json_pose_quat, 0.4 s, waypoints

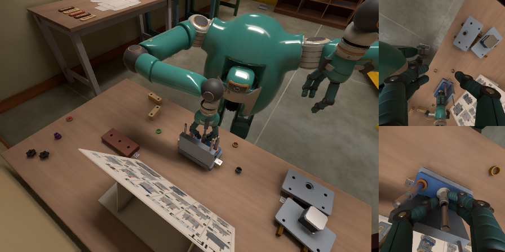R 393 -71 94, 0 -1 -100, -25 97 -1, 16, tips 0 -15 143, 12 18 146, -12 17 145. L 320 224 334, 0 0 -100, 98 21 0, 50, tips 0 34 146, 12 -33 147, -12 -33 146. Base. Camera 851 4 682, -63 -19 -75, -34 94 6
{"right": {"position": [0.393, -0.071, 0.094], "rotation": [0.000, 0.124, -0.992, 0.005], "gripper": 0.016, "thumb": [0.000, -0.015, 0.143], "index": [0.012, 0.018, 0.146], "middle": [-0.012, 0.017, 0.145]}, "left": {"position": [0.320, 0.224, 0.334], "rotation": [0.001, -0.627, -0.779, 0.002], "gripper": 0.050, "thumb": [0.000, 0.034, 0.146], "index": [0.012, -0.033, 0.147], "middle": [-0.012, -0.033, 0.146]}, "base": [0.000, 0.000, 0.000]}

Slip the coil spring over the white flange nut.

{"right": {"position": [0.394, -0.071, 0.093], "rotation": [0.001, 0.124, -0.992, 0.005], "gripper": 0.023, "thumb": [0.000, -0.021, 0.145], "index": [0.012, 0.020, 0.147], "middle": [-0.012, 0.019, 0.146]}, "left": {"position": [0.320, 0.224, 0.333], "rotation": [0.001, -0.627, -0.779, 0.003], "thumb": [0.000, 0.033, 0.145], "middle": [-0.012, -0.032, 0.146]}}
